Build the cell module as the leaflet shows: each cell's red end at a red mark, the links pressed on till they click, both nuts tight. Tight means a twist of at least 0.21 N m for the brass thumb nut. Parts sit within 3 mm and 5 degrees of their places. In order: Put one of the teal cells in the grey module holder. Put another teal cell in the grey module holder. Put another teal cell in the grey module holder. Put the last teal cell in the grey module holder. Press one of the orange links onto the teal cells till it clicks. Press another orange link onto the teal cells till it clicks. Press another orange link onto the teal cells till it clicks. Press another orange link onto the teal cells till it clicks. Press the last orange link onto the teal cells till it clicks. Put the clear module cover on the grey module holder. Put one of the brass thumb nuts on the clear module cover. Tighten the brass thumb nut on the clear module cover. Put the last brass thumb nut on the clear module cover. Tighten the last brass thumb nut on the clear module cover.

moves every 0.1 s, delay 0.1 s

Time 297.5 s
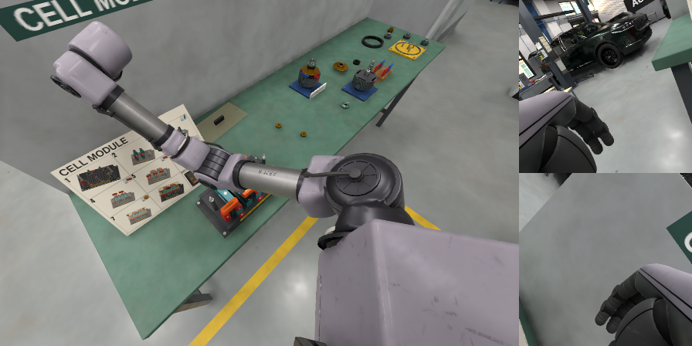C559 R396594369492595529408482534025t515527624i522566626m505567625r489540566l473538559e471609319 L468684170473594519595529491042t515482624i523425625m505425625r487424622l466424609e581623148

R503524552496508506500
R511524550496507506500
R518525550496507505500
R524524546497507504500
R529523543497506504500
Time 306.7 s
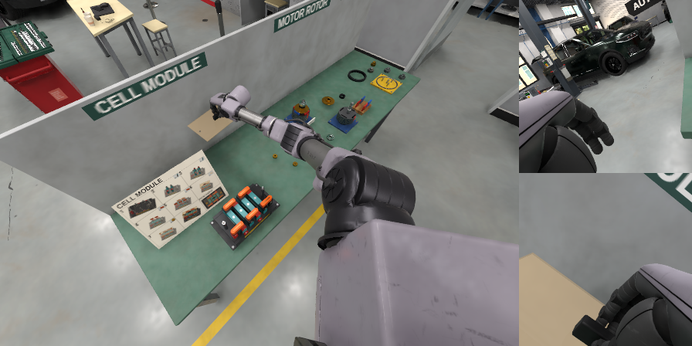C559 R448669436481597517426474562008t514535624i521558626m505559625r488542556l472540551e529620353 L468684170473594519595529491042t515482624i523425625m505425625r487424622l466424609e581623148

hold
R500498501
R500498499
R501499491
R503500479499501500500
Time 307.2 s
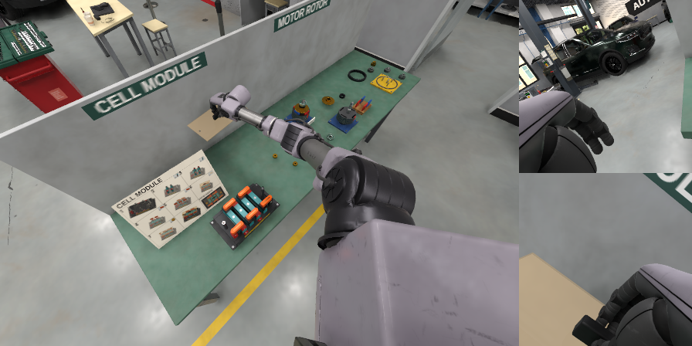C559 R448669436481597517426474562008t514535624i521558626m505559625r488542556l472540551e530620353 L468684169473594519595529491042t515482624i523425625m505425625r487424622l466424609e581623148

R505502465
R506502455499501500500
R509503449499502500500
R512502447
R514502445498501500500
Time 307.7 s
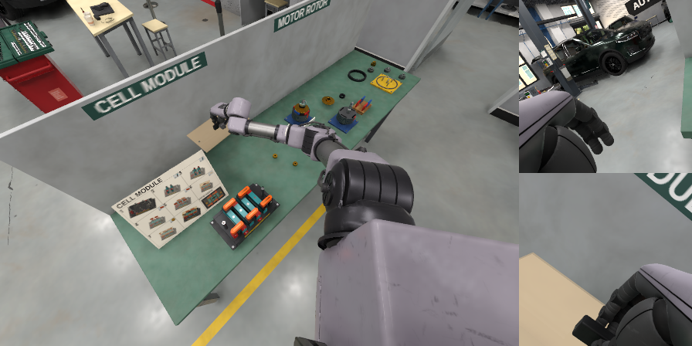C559 R451670417481597517428475565008t514535624i521558626m505559625r488542556l472540551e548621352 L468684169473594519595529491042t515482624i523425625m505425625r487424622l466424609e581623148

R515502447498501500500
R517502448t505527488m500488494l500501500
R519502447499501500500
R520502449498501499500
R520501449
